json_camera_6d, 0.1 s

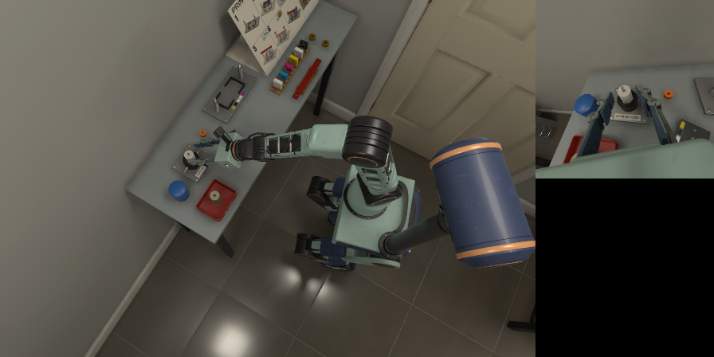R -231 -83 1226, -79 0 62, 24 -92 31, 50. Base. Camera 1252, 0 -31 -95
{"arm": {"position": [-0.231, -0.083, 1.226], "rotation": [-0.569, -0.387, -0.726, 0.236, -0.922, 0.307], "gripper": 0.050}, "base": [0.000, 0.000, 0.000]}

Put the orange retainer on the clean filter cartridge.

{"arm": {"position": [-0.217, -0.117, 1.220], "rotation": [-0.588, -0.416, -0.694, 0.286, -0.909, 0.302], "gripper": 0.044}, "base": [0.000, 0.000, 0.000]}
